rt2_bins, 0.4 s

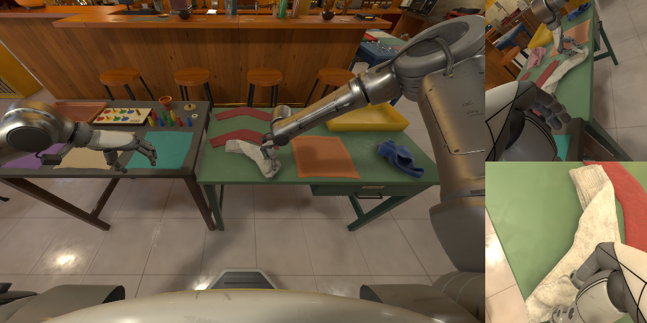R 574 -131 851, -47 -28 -84, 73 42 -55, 0, tips 17 40 135, 24 55 136, 6 54 136, -12 52 132. L 461 343 1000, 0 0 -100, -50 87 0, 69, tips 12 -8 134, 25 -94 135, 7 -93 135, -11 -94 131. Base. Head 0 50. Camera 132 2 1416, 64 0 -77, 0 -100 0

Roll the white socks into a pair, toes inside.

0 132 131 123 104 170 126 255 128 128 128 128 128 128 128 128 128 128 128 128 128 128 128 128 128 128 85 128 128 128 128 128 128 128 128 128 128 128 128 128 128 128 128 128
